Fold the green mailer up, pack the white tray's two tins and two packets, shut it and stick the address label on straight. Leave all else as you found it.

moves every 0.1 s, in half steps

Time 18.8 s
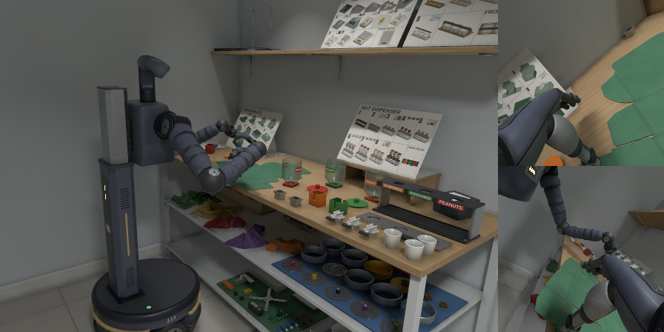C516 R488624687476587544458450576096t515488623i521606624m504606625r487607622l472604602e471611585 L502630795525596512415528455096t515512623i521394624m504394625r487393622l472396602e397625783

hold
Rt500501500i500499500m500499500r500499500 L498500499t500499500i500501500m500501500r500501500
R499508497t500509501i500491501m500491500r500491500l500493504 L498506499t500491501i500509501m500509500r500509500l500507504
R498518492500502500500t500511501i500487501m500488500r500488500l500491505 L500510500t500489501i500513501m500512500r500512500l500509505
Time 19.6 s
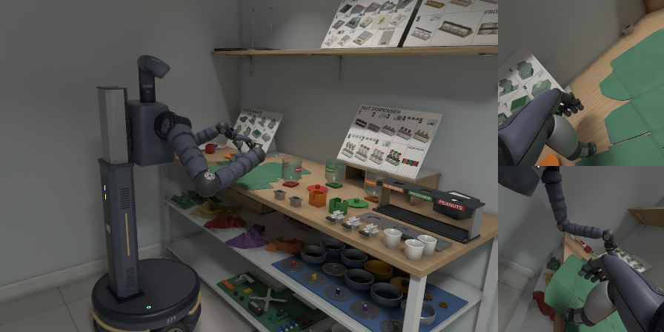C516 R488630684477586544460450577060t515509624i521583626m504585625r488585622l472589609e466614584 L502634795524596513415527455060t515491624i521417626m504415625r488415622l472411609e396626782

R498522492500502500500t500512500i500488500m500488500r500488500l500488500 L498510499t500488500i500512500m500512500r500512500l500512500
R498524492t500510500i500488500m500488500r500488500l500490499 L499510497t500490500i500512500m500512500r500512500l500510499
R501522491500502500500t500509500i500487500m500488500r500488500l500491499 L501510498t500491500i500513500m500512500r500512500l500509499
R500524493t500509500i500487500m500488500r500488500l500488500 L500514500t500491500i500513500m500512500r500512500l500512500
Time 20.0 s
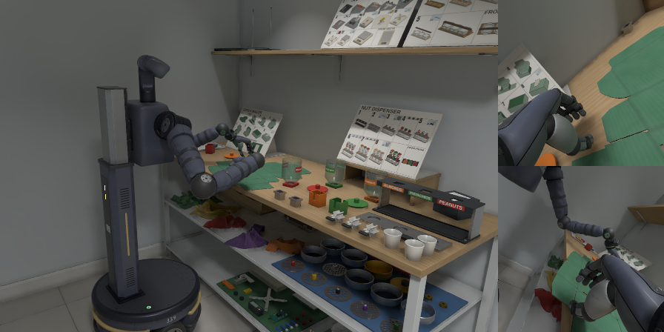C516 R488635682477586545462450577032t515522625i521568626m504570625r488570622l472574609e463616584 L502636795525596513415528455032t515478625i521432626m504430625r488430622l472426609e395627781

R499534497t500510500i500487500m500488500r500488500l500487500 L498528499t500490500i500513500m500512500r500512500l500513500
R500544500t500510500i500493500m500489500r500489500l500488500 L498540499t500490500i500507500m500511500r500511500l500512500
R502540501t500510500i500495500m500494500r500494500l500495500 L500536500t500490500i500505500m500506500r500506500l500505500
R502528501t500504500m500496500r500496500l500496500e496504500 L500526500t500496500m500504500r500504500l500504500
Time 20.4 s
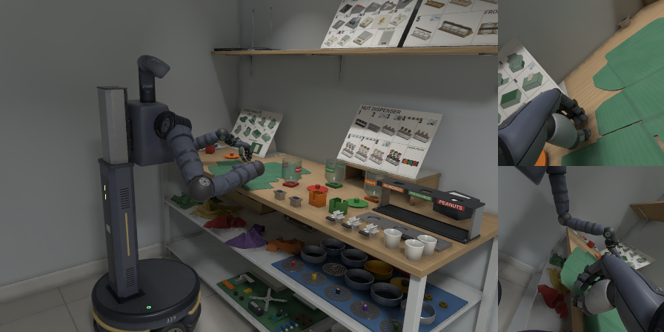C516 R488644682477586545461450577009t515534625i521558626m504558626r488559622l472561609e460619585 L502643795525596513415528455009t515465624i521442626m504442626r488441622l472439609e393630780

R499514502t500502500m500499500 L498512499t500498500m500501500
Rt500505498i500496498m500497499 L498510499t500496499i500504499m500503499
Rt500502500i500500499m500499500 Lt500500501i500500499m500501500
Ri500501500
